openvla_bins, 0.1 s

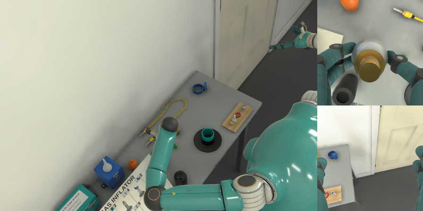R 563 -303 1711, -50 -21 84, 75 -59 29, 126, tips 0 -75 146, 12 74 147, -12 74 147. L 1 194 1718, -19 49 85, 39 -76 52, 40, tips 0 29 145, 12 -27 147, -12 -28 147. Base. Camera 1637, -11 -60 -80

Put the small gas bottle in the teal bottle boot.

128 128 128 128 128 128 255 128 128 128 128 128 128 128 128 128 144 121 126 132 141 144 50 128 128 128 128 128 128 128 128 128 128 128 128
